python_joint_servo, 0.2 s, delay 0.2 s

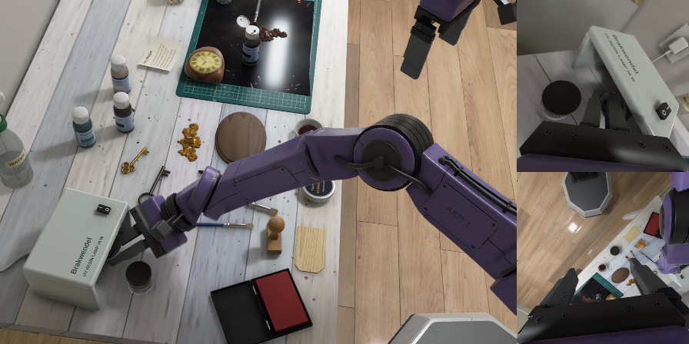R joints 143 -2 71 66 105 120 -158, 417 77 402, 0 0 -100, 0 100 0, 94. L joints 104 -3 -26 66 -61 -31 -18, 669 517 37, 40 75 -53, 90 -19 40, 14. Torso joints 665. Camera 173 791 1024, 36 -48 -80, -74 -67 7
right.servo_j([2.497, -0.034, 1.248, 1.157, 1.830, 2.088, -2.758])
right.gripper.move(0.094)
left.servo_j([1.811, -0.057, -0.450, 1.149, -1.066, -0.547, -0.312])
left.gripper.move(0.014)
torso.move(0.665)

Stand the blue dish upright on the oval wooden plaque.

left.servo_j([1.783, -0.039, -0.454, 1.108, -1.066, -0.546, -0.314])
